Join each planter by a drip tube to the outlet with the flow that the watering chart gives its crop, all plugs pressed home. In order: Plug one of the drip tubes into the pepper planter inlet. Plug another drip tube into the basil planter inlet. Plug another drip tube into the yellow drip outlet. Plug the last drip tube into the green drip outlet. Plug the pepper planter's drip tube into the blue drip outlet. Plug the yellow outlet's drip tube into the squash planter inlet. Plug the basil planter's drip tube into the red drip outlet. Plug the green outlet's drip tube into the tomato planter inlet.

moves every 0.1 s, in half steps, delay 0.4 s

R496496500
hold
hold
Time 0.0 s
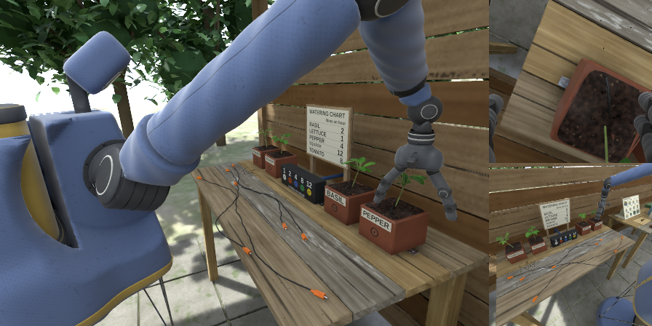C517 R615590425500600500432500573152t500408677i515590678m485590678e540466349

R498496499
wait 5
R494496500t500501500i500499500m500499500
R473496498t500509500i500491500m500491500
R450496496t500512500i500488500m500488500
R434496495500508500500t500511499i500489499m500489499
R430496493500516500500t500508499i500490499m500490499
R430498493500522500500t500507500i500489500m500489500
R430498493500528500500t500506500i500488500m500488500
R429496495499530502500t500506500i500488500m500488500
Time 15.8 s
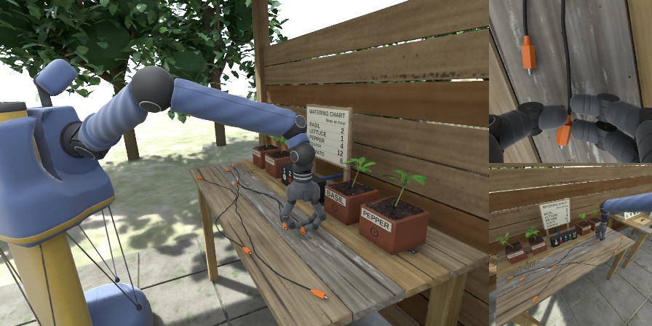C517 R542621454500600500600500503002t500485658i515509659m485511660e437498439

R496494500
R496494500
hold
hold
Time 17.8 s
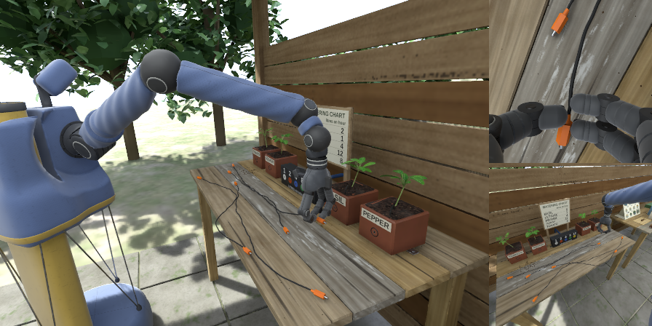C517 R552608443499600500571500570002t500485658i515509659m485511660e442487453

R520496475501462498500
R520496475500462500500
R520498475498462499500
R521502478499462497500
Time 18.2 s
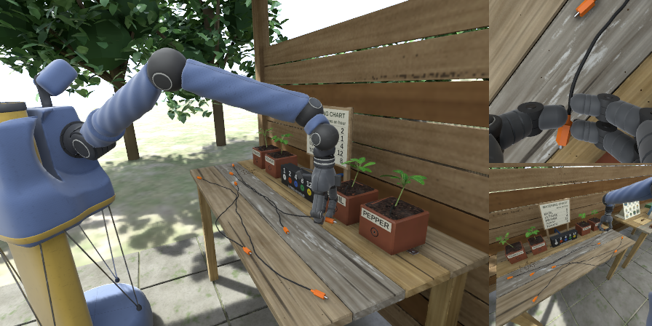C517 R556606438500600500548500588002t500485658i515509659m485511660e445486458

R522504480501462498500
R522504480501460498500
R523508485501462498500
R523512489501462498500
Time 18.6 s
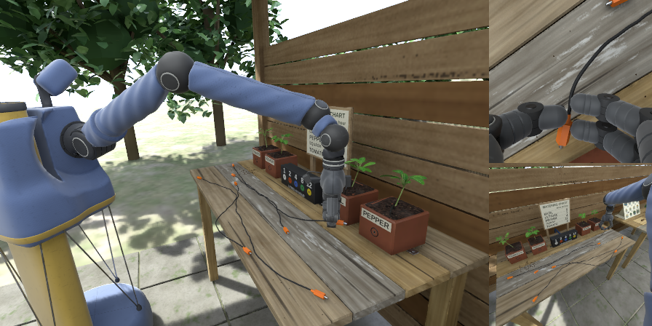C517 R561607433500600500522500598002t500485658i515509659m485511660e449488463

R524514492499462497500
R524514492499462497500
R520516497500462500500
R520518499500462500500
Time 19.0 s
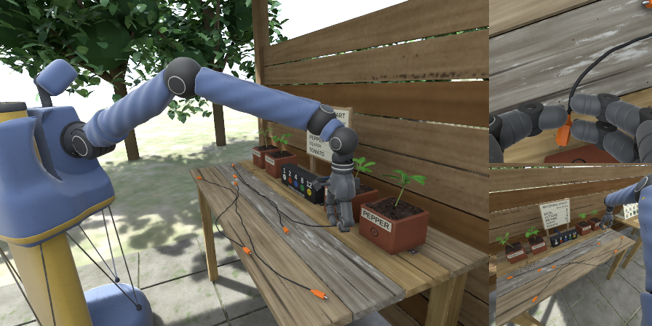C517 R567609430500600500494500600002t500485658i515509659m485511660e454493467

R521518501501468498500
R518520502501476498500
R518520504501486498500
R515518506
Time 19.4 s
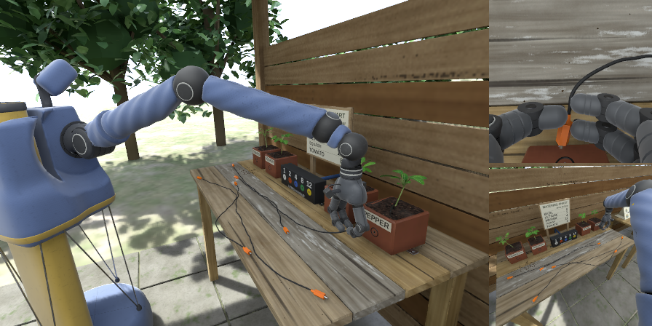C517 R571612429499600500470500595002t500485658i515509659m485511660e457498470

R509512503
hold
hold
hold
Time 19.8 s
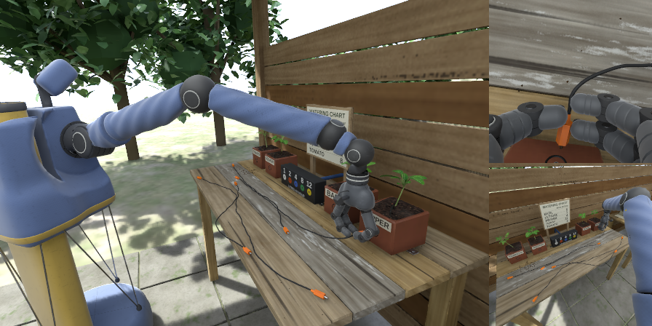C517 R577618430500600500455500590002t500485658i515509659m485511660e462506473

hold
R511496506501498498500
R524496509
R524498509500498500500
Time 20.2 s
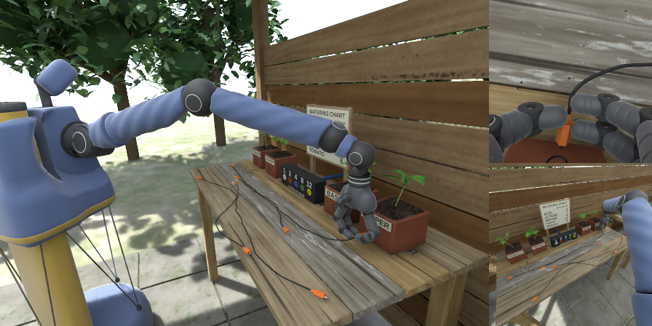C517 R577619430500600500456500590002t500485658i515509659m485511660e462507473

R517498506
R509496505
R505494504
R505494504
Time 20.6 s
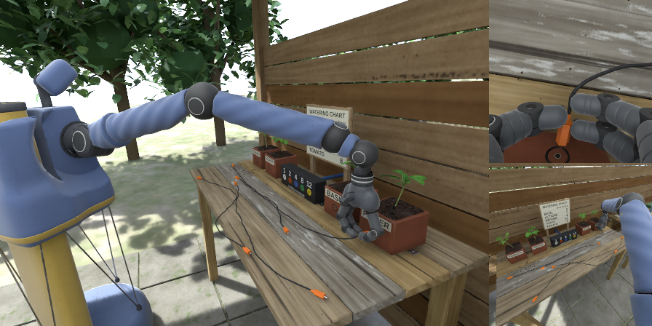C517 R581619432501600500455500589002t500485658i515509659m485511660e464510475

R506496507
hold
hold
hold
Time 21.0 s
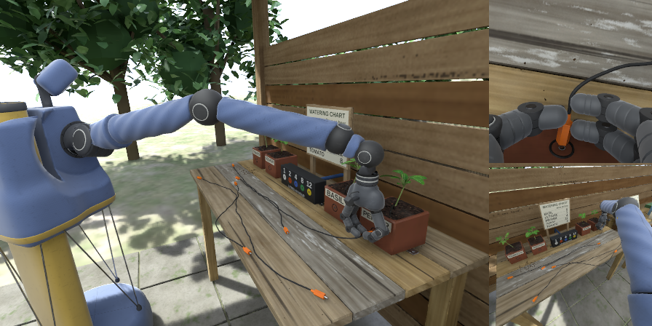C517 R584619432500600500455500589002t500485658i515509659m485511660e466516477

R504496506
R509496510
R511496510
R513494511
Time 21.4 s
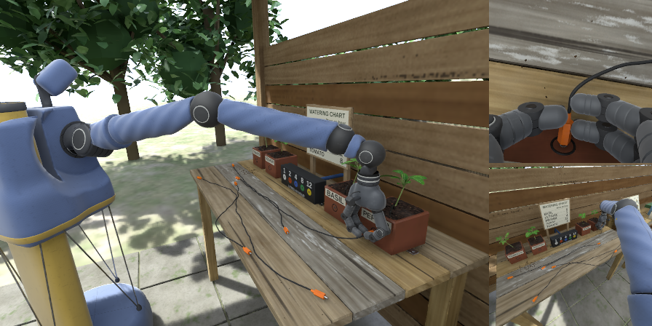C517 R585619432500600500455500589002t500485658i515509659m485511660e467518477

R507496509
hold
hold
R500492511500502500500
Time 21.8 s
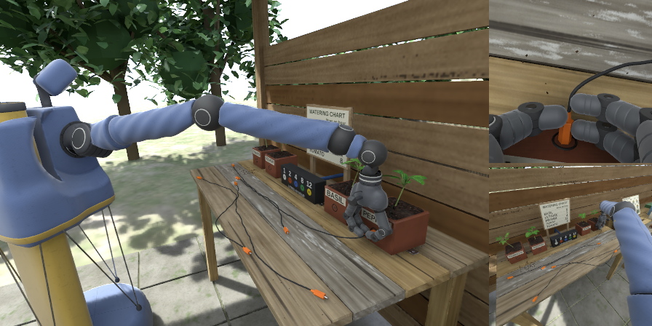C517 R586619432500600500455500589002t500486658i515509659m485512660e468522478

R496490511498506499500
hold
R498490510
R504492512
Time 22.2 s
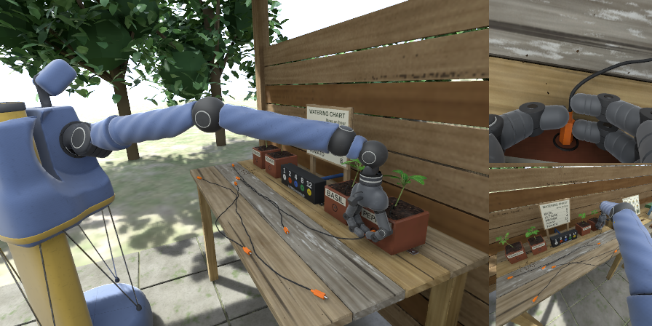C517 R586619432500600501456500590002t500486658i515509659m485512660e468522478

R510492512t500503499
hold
R508490512501498498500
hold
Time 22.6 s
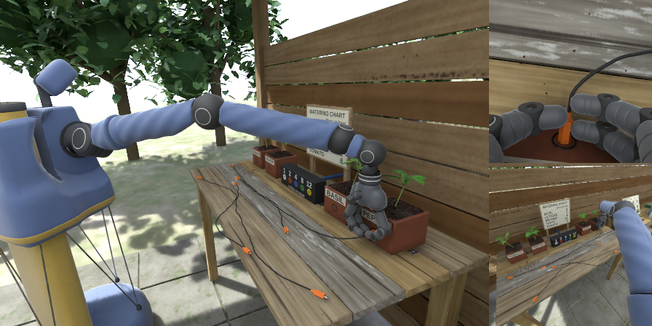C517 R586619433501600500458500591002t500486658i515509659m485511660e468520479

hold
R502492507
R495494502t500498499i500502500m500499499
R495494502t500492501i500509501m500506500
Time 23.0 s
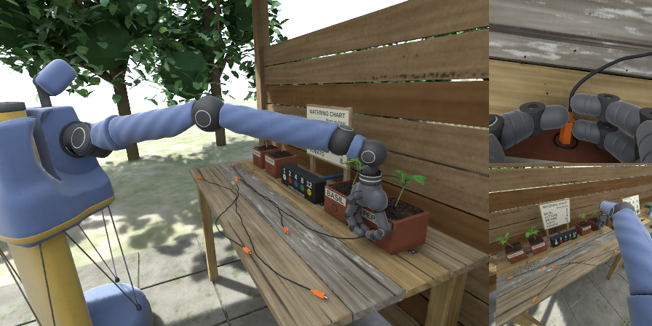C517 R586619433500600500458500591001t500487658i515509659m485512660e468522479

R495494502t500489502i500513501m500510500
Rt500488503i500512501m500511500
R492494504t500493500i500507500m500507500
R487480500t500498499m500503500
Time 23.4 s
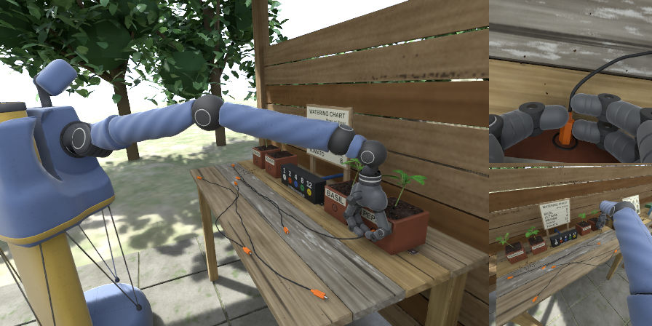C517 R586619433501600500458500591005t500485657i515512659m485513660e468520478

R484466498
R477458498
R474458497500502500500
R467460492500510500500
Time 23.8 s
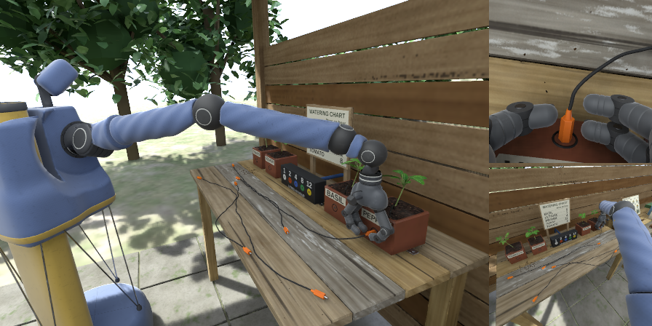C517 R586618433501600500457500591026t500475659i515523660m485523660e467518478

R461468490500518500500
R457476490499528502500
R455482490499534502500
R452488497499538502500
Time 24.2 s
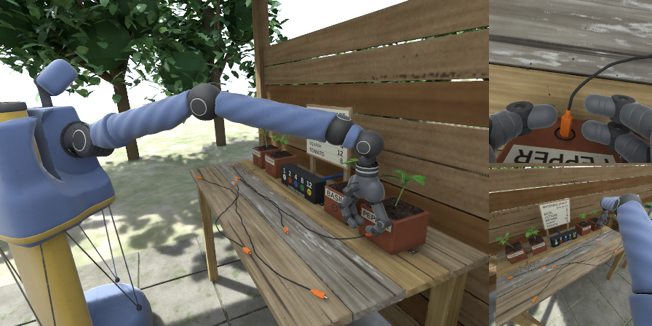C517 R582610431501600500460500592026t500475659i515523660m485523660e464508476

R451490505499538502500
R450492514499540502500
R455492518500538500500
R458494523502538501500
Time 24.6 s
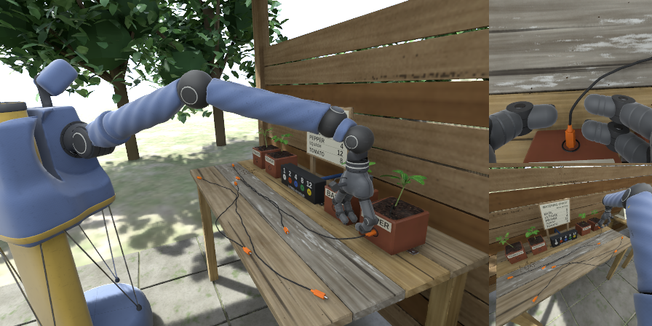C517 R573607429501600500482500598026t500475659i515523660m485523660e458499471

R459496525501538503500
R457498529499538502500
R459496530499538502500
R461494530501538503500
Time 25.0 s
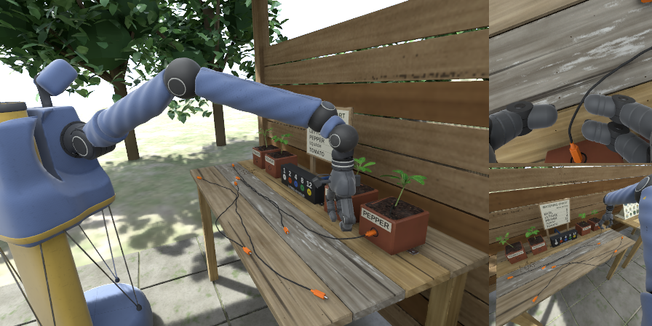C517 R564606432502600500510500599026t500475659i515523660m485523660e451491463

R461496530501538503500e489502483
R461498530500538500500
R461496530500538500500
R463498531502538501500
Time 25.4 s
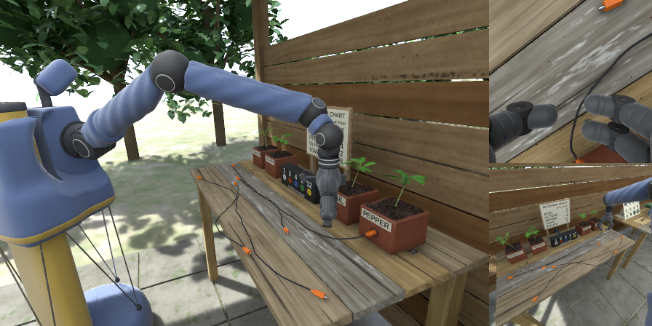C517 R557606437501600499535500594026t500475659i515523660m485523660e446487458

R464498529501538503500
R461500530501538503500
R461502530499536502500
R462502529500536500500
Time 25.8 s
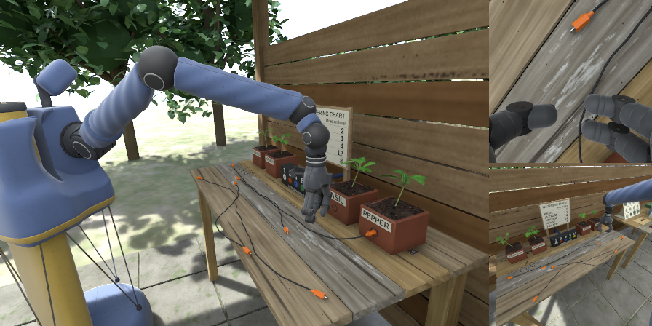C517 R549606445501600499562500578026t500475659i515523660m485523660e438485449

R464504529500538500500
R464506529502538501500
R464510529501538503500
R464512527501538503500
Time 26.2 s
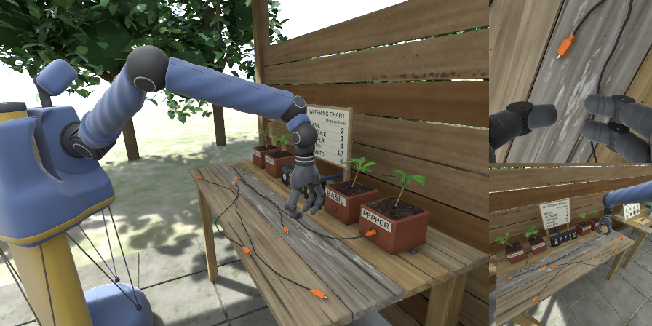C517 R541607451500600499581500559026t500475659i515523660m485523660e433485443

R466516530500538500500
R464518529500532500500
R467516526500524500500
R479508516500514500500
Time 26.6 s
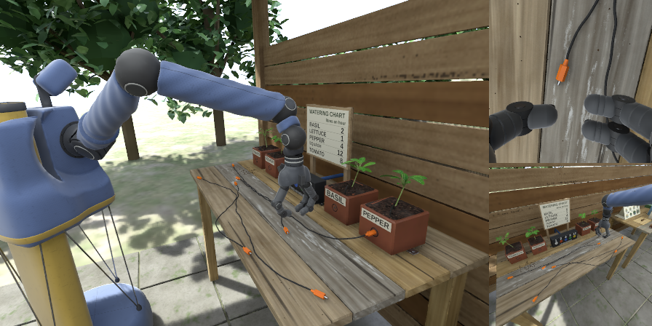C517 R535609456500600500593500537026t500475659i515523660m485523660e430487438

hold
R497498501501500503500
hold
hold
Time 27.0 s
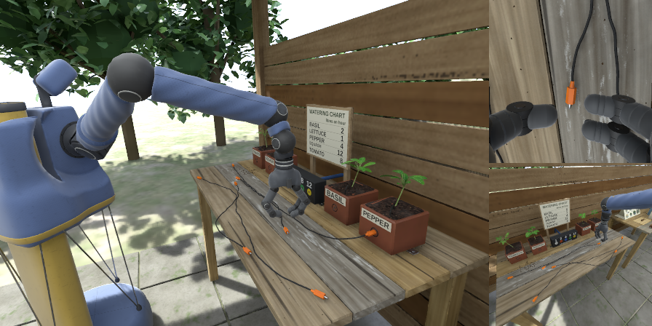C517 R528613462501600499599499516026t500475659i515523660m485523660e426491432

hold
hold
hold
R500498500
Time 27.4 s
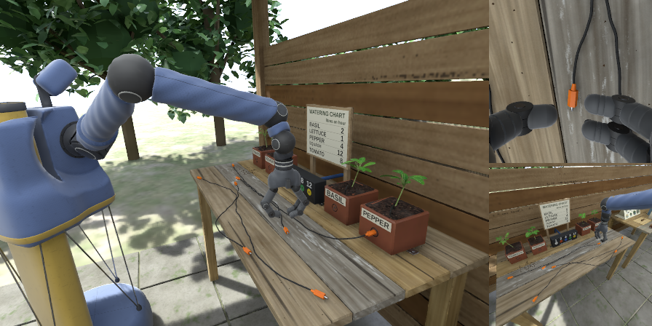C517 R528613462499600500599501516026t500475659i515523660m485523660e427491432

hold
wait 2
R497508508
R499522515501502498500
R499530521
